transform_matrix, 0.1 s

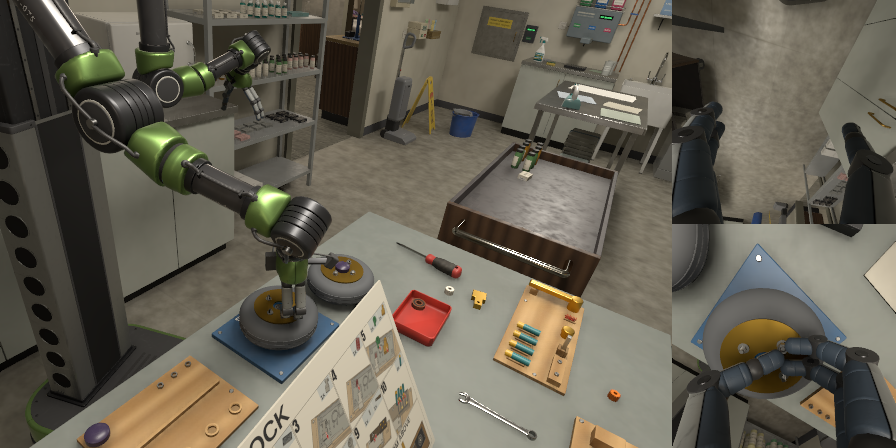R 612 -228 79, 4 -2 -100, 47 -88 3, 0, tips 0 -9 128, 12 9 131, -12 3 128. L 166 550 194, 4 13 -99, -98 17 -1, 126, tips 0 75 145, 12 -74 147, -12 -74 147. Base. Camera 781 -837 648, -14 85 -50, 97 23 12
right matrix: 0.884 0.466 0.035 0.612 0.467 -0.884 -0.017 -0.228 0.023 0.031 -0.999 0.079; gripper: 0.000; thumb: 0.000 -0.009 0.128; index: 0.012 0.009 0.131; middle: -0.012 0.003 0.128
left matrix: -0.169 -0.985 0.036 0.166 -0.976 0.172 0.133 0.550 -0.137 -0.013 -0.990 0.194; gripper: 0.126; thumb: 0.000 0.075 0.145; index: 0.012 -0.074 0.147; middle: -0.012 -0.074 0.147
base: 0.000 0.000 0.000

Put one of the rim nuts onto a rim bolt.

right matrix: 0.989 -0.151 0.003 0.610 -0.151 -0.989 -0.008 -0.225 0.004 0.008 -1.000 0.077; thumb: 0.000 -0.005 0.127; index: 0.012 0.002 0.126
left matrix: -0.169 -0.985 0.037 0.166 -0.976 0.172 0.133 0.550 -0.138 -0.013 -0.990 0.194
